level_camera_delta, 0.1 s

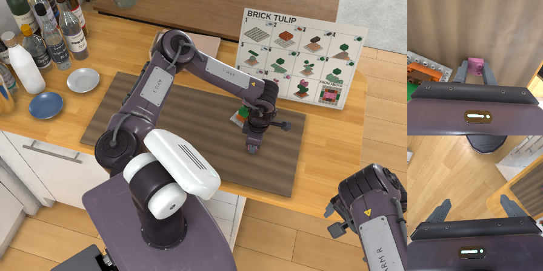R 323 853 287, 0 100 0, -56 0 83, 110. L 173 1149 697, -1 100 0, -28 0 -96, 31. Base. Camera 1176, 0 84 54, 100 0 0

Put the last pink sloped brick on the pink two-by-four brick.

R500500500 L500493501500500500487 B500500500
